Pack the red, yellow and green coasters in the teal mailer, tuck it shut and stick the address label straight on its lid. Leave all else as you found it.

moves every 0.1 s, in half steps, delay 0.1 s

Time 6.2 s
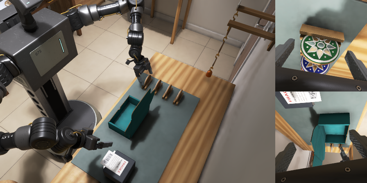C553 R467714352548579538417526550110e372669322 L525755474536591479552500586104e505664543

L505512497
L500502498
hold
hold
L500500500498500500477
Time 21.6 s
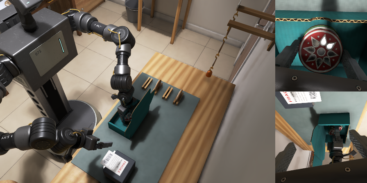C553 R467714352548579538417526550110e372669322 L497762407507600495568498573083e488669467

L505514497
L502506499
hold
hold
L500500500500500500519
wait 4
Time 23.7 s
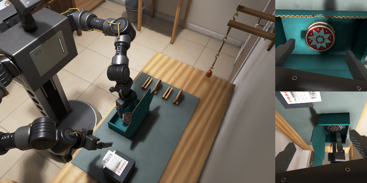C553 R466714352548579538417526550110e372669322 L496742412510599494568498573102e491653477

L555466617497500495500e545466623
L570488625497500495500e542482628
L576494622496500493500e536492629
L586496610496498493500e527502620
L600500595494496490500e520508602
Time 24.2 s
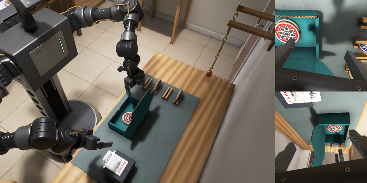C553 R467714352548579538417526550110e372669322 L511735440516598490568497573102e501648508

L619506569493494488500
L634510542491494485500
L643514515489492485500
L644514495489492485500e509532490
L636516483489492485500e506530468
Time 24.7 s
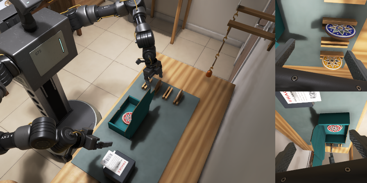C553 R467714352548579538417526550110e372669322 L542737452526595484564496577102e504655518

L625514480489494485500
L597510483491494487500
L567506486492496490500
L533504492
L512500495
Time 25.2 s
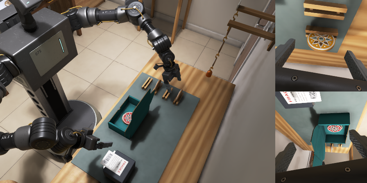C553 R467714352548579538417526550110e372669322 L567740449535591478560496580102e505661511

hold
hold
hold
hold
hold
hold
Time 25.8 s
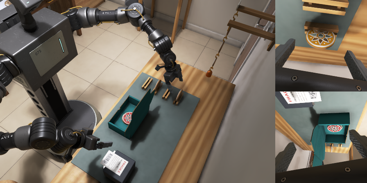C553 R467714352548579538417526550110e372669322 L567740448536591478560496580102e505661511

L499502498
hold
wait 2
L507514498500496502503
L514530495498494501500
L521552489495490503500
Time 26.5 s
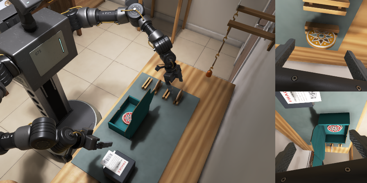C553 R466714352548579538417526550110e372669322 L568742448536591478558496581105e505664509

L526562486495488503500
L524562485496490501500
L519550488498492501500
L515536491
L512526493
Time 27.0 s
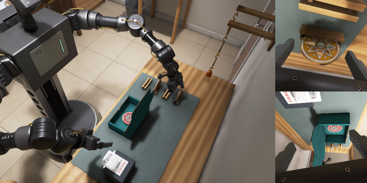C553 R467714352548579538417526550110e372669322 L573755445536591478552500585105e505674502

L507516498
hold
hold
hold
hold
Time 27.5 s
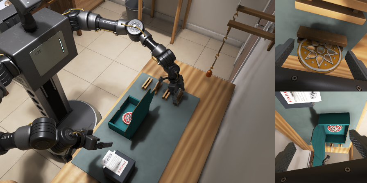C553 R467714352548579538417526550110e372669322 L575758444536591478552500586105e504678498

L500498500500500498476
hold
hold
hold
L500502502500500500496
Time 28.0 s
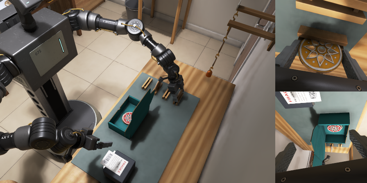C553 R466714352548579538417526550110e372669322 L575758444536591478552500586083e505677498

hold
hold
L500482500500500502500
L500456500
L500418500e497444503
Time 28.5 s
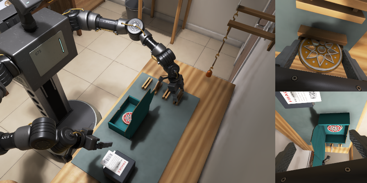C553 R467714352548579538417526550110e372669322 L575755444536591478552500586083e505675499

L496394501e495428511
L474388506501502502500e494416523
L446396511505504505500
L408432520508506510500
L380470527509508513500
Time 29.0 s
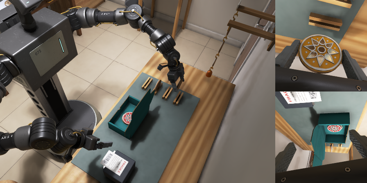C553 R467714352548579538417526550110e372668322 L565731446533592480553500585083e504656507

L365496530511510513500e497464567
L359504528511510515500e495470552
L357506520513510516500
L358508506513510516500
L363510480511510515500
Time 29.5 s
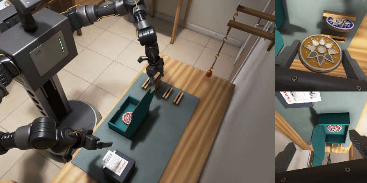C553 R467714352548579538417526550110e372669322 L531731452522597486560498580083e503649519

L371514455511510515500e493490447
L387516426509508513500e488494410
L403516403508508510500e481500388
L417518388506506508500e473508378
L426518384504504507500e464512373
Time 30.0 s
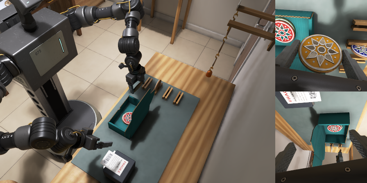C553 R467714352548579538417526550110e372669322 L505734434512599493566498575083e499649497

L433516388504504507500e457514382
L442512401503504505500e456514396
L455510423501504502500e462512420
L470506447501502502500
L486502474
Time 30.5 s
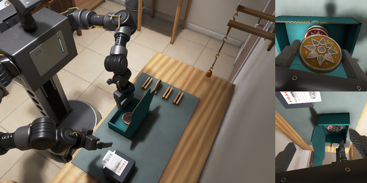C553 R466714352548579538417526550110e372668322 L491737411508600496568498573083e489652474

hold
L500500502
hold
hold
L500500500
L500504500
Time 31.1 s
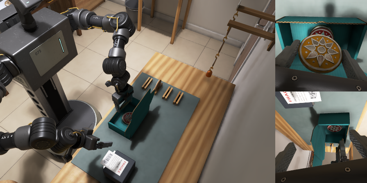C553 R467714352548579538417526550110e372669322 L491738410507600496568498573083e488652472

L504518501
L508538500
L515560500
L517570498
L513562499
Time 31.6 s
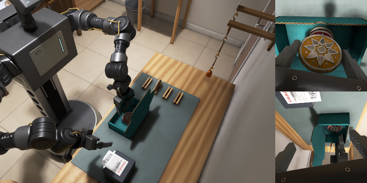C553 R466714352548579538417526550110e372668322 L493746410507600496568498573083e489657471

L509546498
L510528492
L516518487
L516518485
L516522485
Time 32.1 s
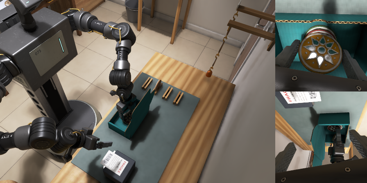C553 R466714352548579538417526550110e372668322 L496755408507600496568498573083e489665469

L514526487
L513526491
L508524494
L505522495
L505514497e497506495
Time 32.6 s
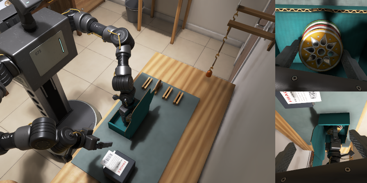C553 R467714352548579538417526550110e372669322 L499762406507600496568498573083e487670465

L502506499e497496497
Le498494500
hold
hold
L500502500500500498519
hold
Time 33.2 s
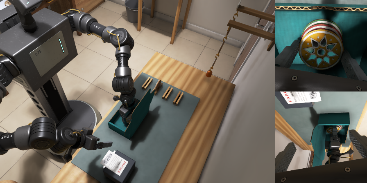C553 R466714352548579538417526550110e372669322 L499762405507600495568499573083e487670465

hold
L500502500500500500500
hold
hold
hold
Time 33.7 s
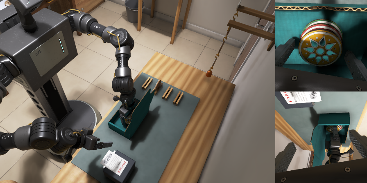C553 R467714352548579538417526550110e372669322 L499763405507600496568498573102e487670465

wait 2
R503500503502500499460 L500478500
R509498506507500498460 L497456503500504500500
R513498507513498497460 L486426513502516500500
R514496510516498496460 L475410527504532501500
R517496513518498494460 L470402536504552501500
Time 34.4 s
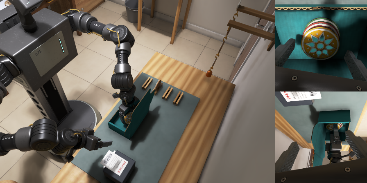C553 R468714353549577542417525550089e372670322 L498755406507600496571498570102e487664467

R519496513520498495460 L472410545504568499500
R521496514520498495470 L482424545506584500500e501422546
R521498514520498495500 L495440544506596501500e498430543
R521496514520498493500 L506454541506604501500e497440538
R520498511520498493500 L510462542506610501500e497450538
